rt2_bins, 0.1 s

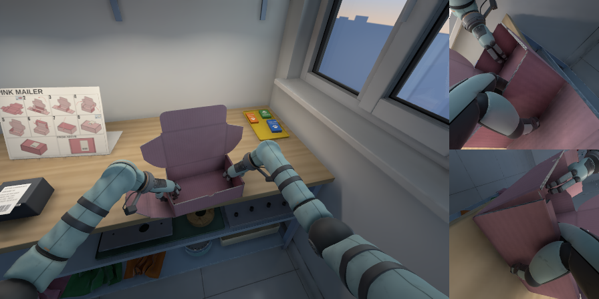R 623 -108 819, 40 5 -92, -13 99 0, 4, tips 13 31 103, 20 47 104, 4 49 104. L 541 126 837, 16 4 -99, -30 95 -1, 15, tips 13 -27 104, 18 -54 105, 3 -55 105. Base. Head -7 33. Camera 148 -10 1378, 76 -10 -65, -12 -99 2

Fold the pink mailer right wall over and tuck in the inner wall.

0 128 128 128 128 128 128 255 128 128 128 128 128 128 128 128 128 129 126 128 128 128 128 255 129 124 125 127 131 126 128 131 127 128 128 128 128 128
